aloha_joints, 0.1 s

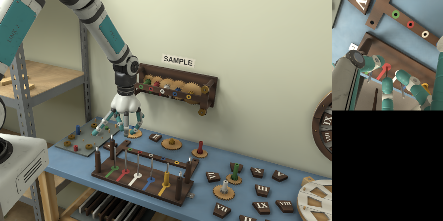R joints 25 32 109 0 39 102, 516 -214 143, -1 0 -100, -60 -80 1, 27, tips 0 -21 146, 110 -36 132, 13 18 146, -13 17 146, -110 -36 132. Torso joints 778. Base. Camera -422 -462 688, 90 10 -43, 14 -99 6
[0.437, 0.551, 1.909, -0.008, 0.683, 1.788, 0.17, 0.000, -0.021, 0.146, 0.110, -0.036, 0.132, 0.013, 0.018, 0.146, -0.013, 0.017, 0.146, -0.110, -0.036, 0.132, 0.778, 0.000, 0.000, 0.000]

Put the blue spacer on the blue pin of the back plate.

[0.338, 0.570, 1.880, 0.004, 0.691, 1.899, 0.15, 0.000, -0.021, 0.146, 0.112, -0.036, 0.130, 0.012, 0.017, 0.145, -0.012, 0.016, 0.146, -0.111, -0.036, 0.130, 0.778, 0.000, 0.000, 0.000]
